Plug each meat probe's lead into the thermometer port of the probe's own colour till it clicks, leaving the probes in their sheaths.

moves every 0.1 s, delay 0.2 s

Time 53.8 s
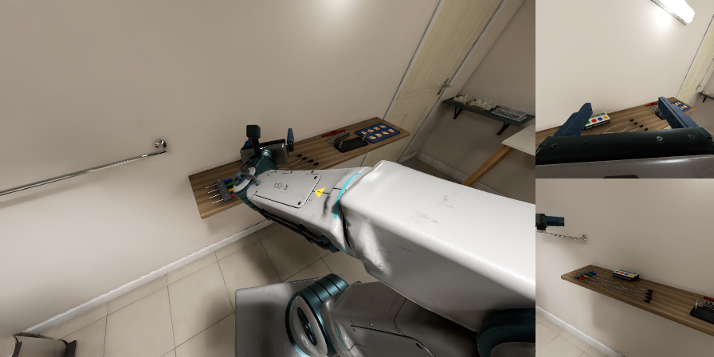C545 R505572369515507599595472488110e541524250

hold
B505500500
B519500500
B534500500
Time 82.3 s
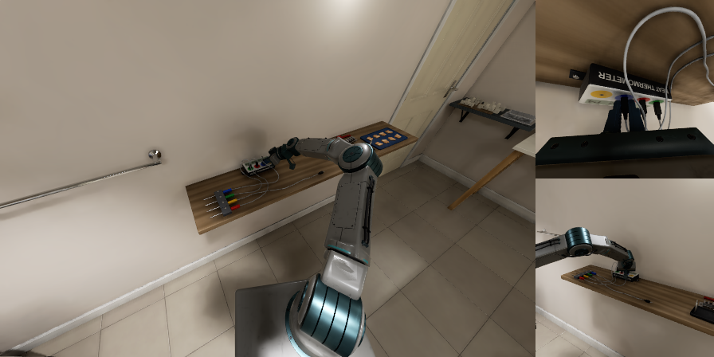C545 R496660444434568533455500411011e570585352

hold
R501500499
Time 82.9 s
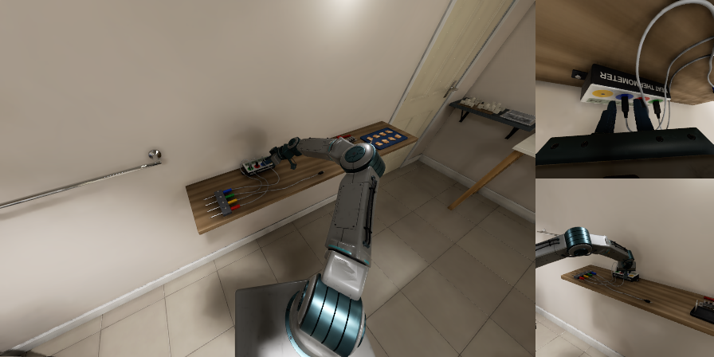C545 R498659443434567534455500411028e571585351

R544479485500491480500
R545484486500488473500
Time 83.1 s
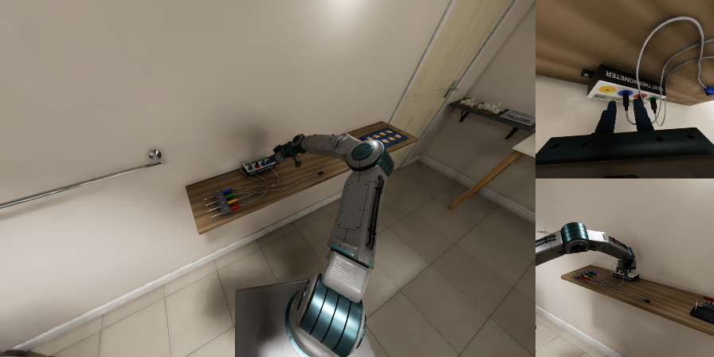C545 R505654441437570533456503410028e573580348

R545488487500486470500
R547492489500486469500
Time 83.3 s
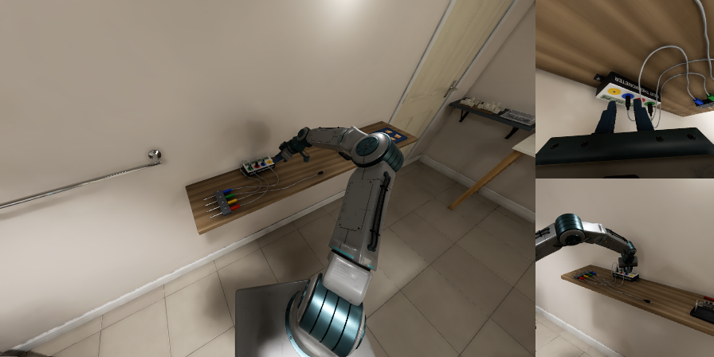C545 R514650438447580529464509407028e573573345

R548496491499486468500
R547500492499486468500
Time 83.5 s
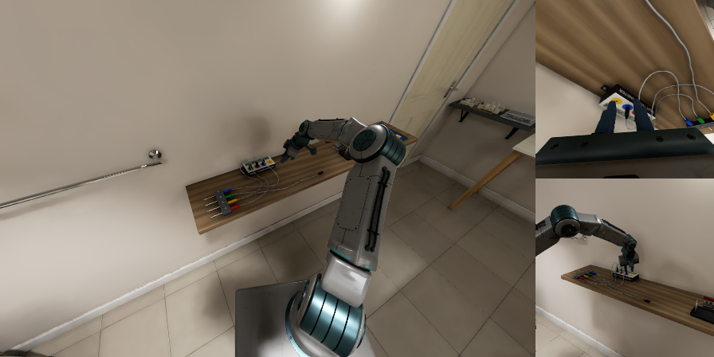C545 R524648435462589524476516404028e569565342

R546503493500486468500
R546506494500486469500
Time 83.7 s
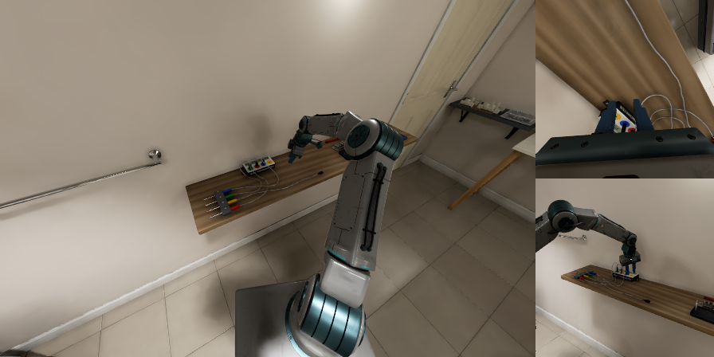C545 R534647433481596521490519402028e564561341

R544510495500486469500
R542513497500486468500
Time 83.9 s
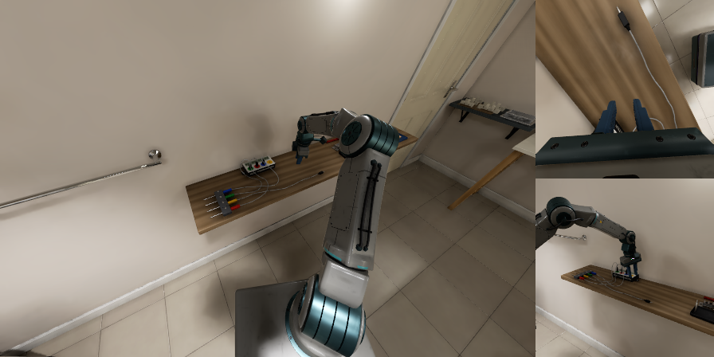C545 R544648432501598520504520402028e560558340

R538515499500486468500e477500506
R535517500500486469500
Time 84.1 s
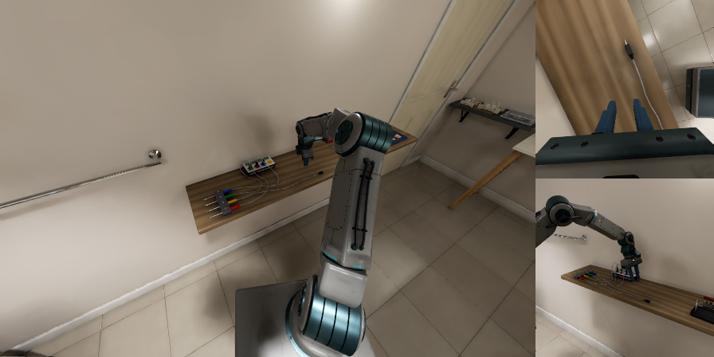C545 R553650431520596521518517403028e555556340

R531521502500487472500
R526522503500489476500
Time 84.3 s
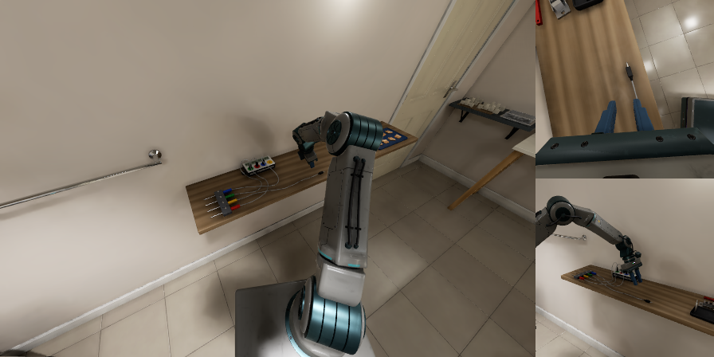C545 R561653431539589524531512406028e551556341

R519521504500493484500
R513518503500496492500
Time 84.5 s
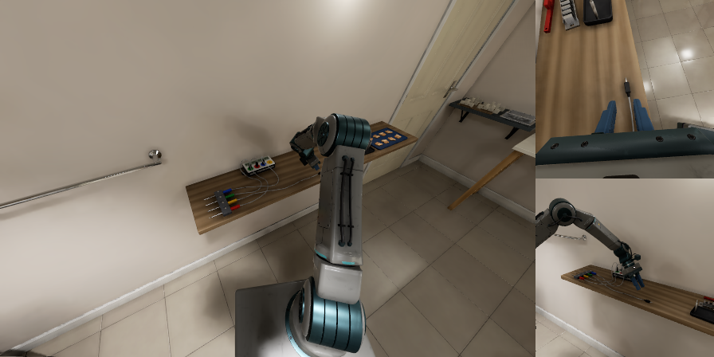C545 R568657431553580528541505409028e546558343

R507511502
R502504501
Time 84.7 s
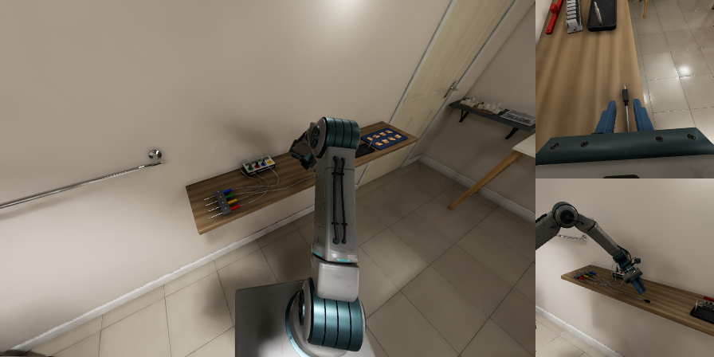C545 R572662432559575530545500411028e543561346

hold
hold
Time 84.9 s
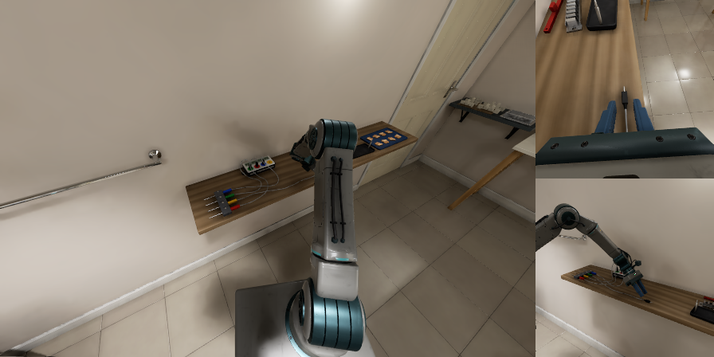C545 R572663432559574531546500411028e542562347

R506506503
R512512506
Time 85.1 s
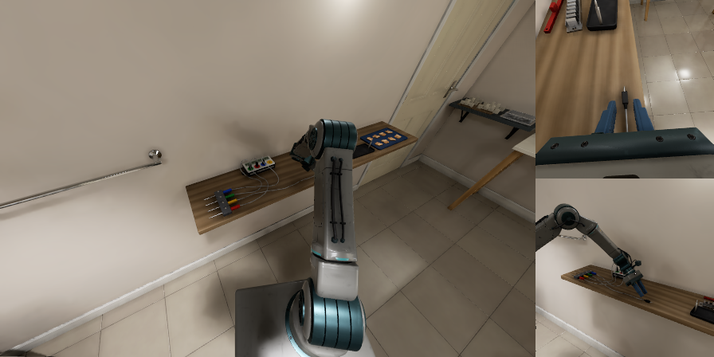C545 R573663432559574531546500411028e542563347

R513516506
R509515504
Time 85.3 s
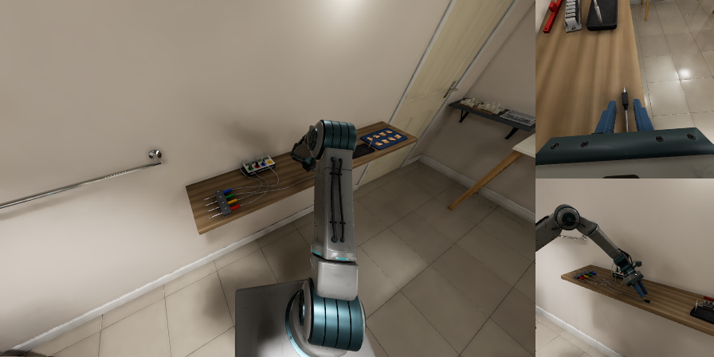C545 R574665433559574531546500411028e543563348

R504511502
R502508501500500500472
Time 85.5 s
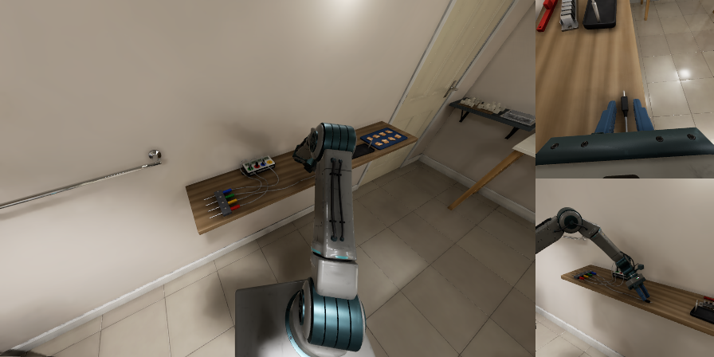C545 R576669434559574531546500411028e544566349

R501505500
R500502500
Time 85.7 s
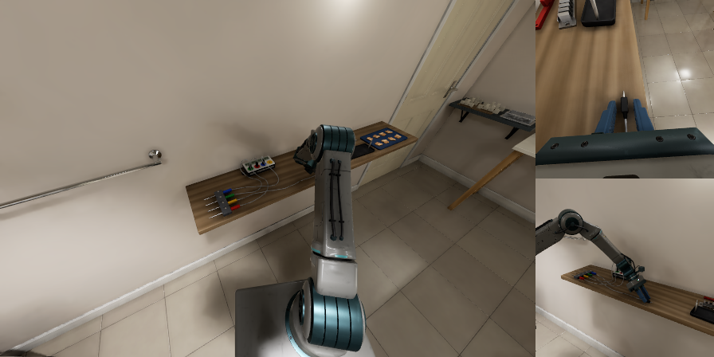C545 R577671434559574531546500411028e544568351

hold
hold
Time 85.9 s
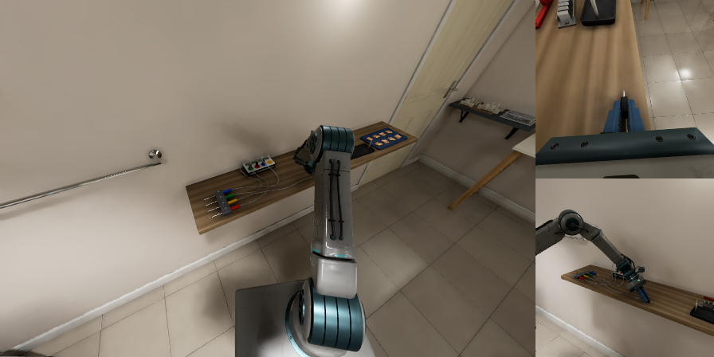C545 R578671435559574531546500411011e544569351

hold
R499493500500500501500
R497483501500502503500
R491472502500505510500
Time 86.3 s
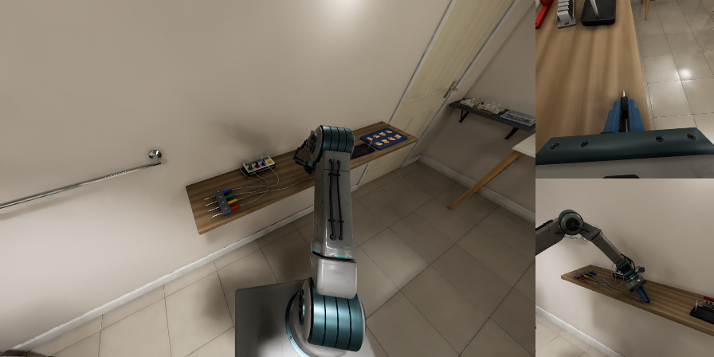C545 R577671435560574531546500411011e544569351

R483469502500508518500
R476470504500511524500
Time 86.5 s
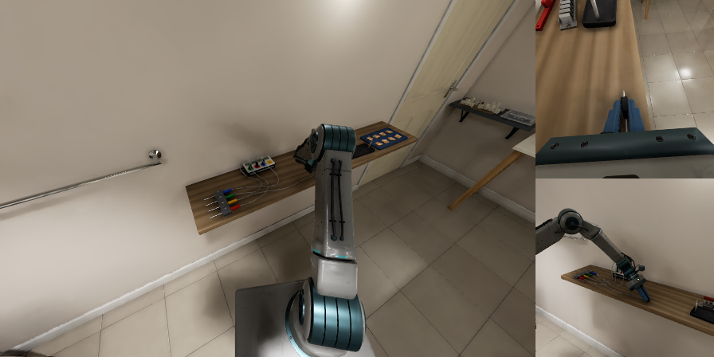C545 R577668435558575530545501411011e545567350

R470475505500513528500
R463479506500513530500
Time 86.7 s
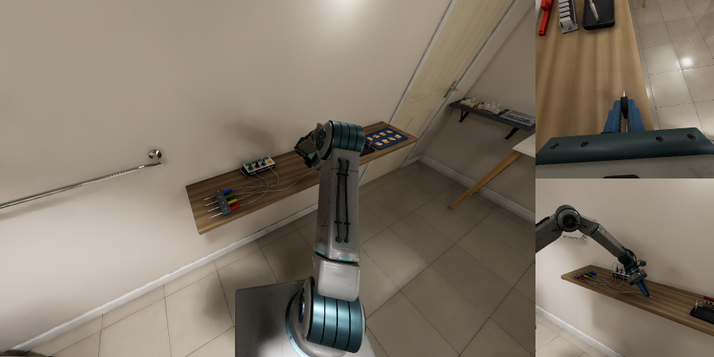C545 R574662435551582527540506408011e548563347

R458481507500513530500
R453485508500513530500
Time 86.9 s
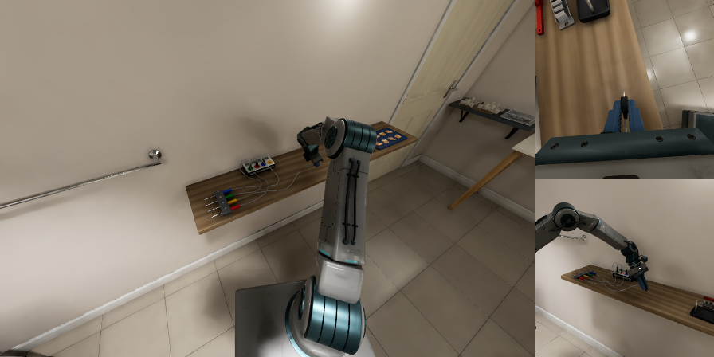C545 R567656436536590523529513405011e553562345

R449488510500513530500e517512503
R448491510500513530500
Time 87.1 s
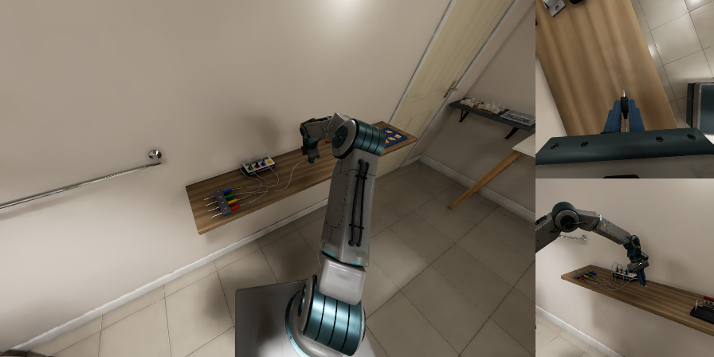C545 R559652438518596521517518403011e557562344

R447493510500513530500
R447496511500514530500
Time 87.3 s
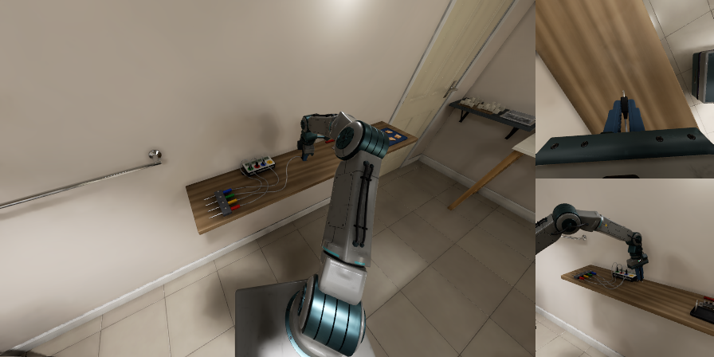C545 R548649440499598520503520402011e560565345

R448499511500514530500
R451503511500513530500
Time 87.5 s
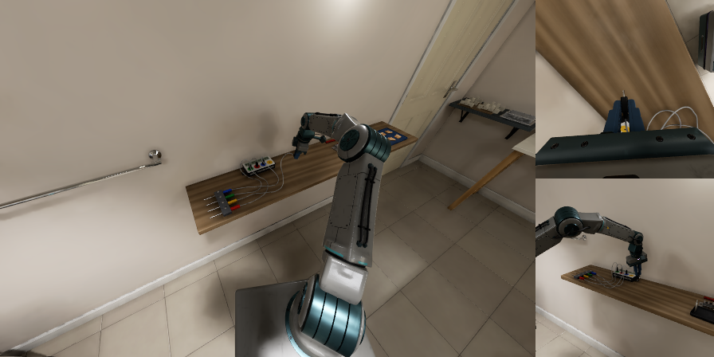C545 R537648442480596521490519402011e563568346

R455506510500513530500
R460511509500512527500
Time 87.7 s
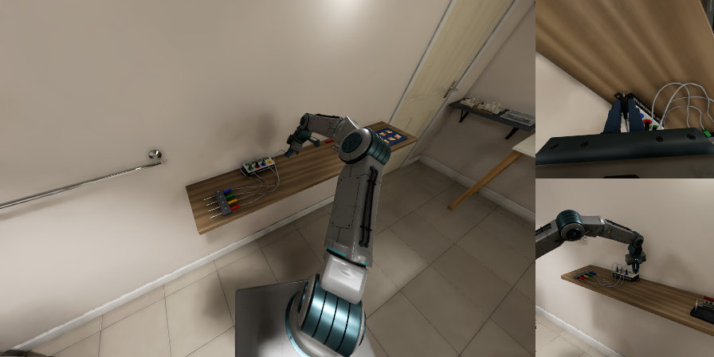C545 R526647444463590524476516404011e565571347

R467514508500510522500
R476516506500506514500
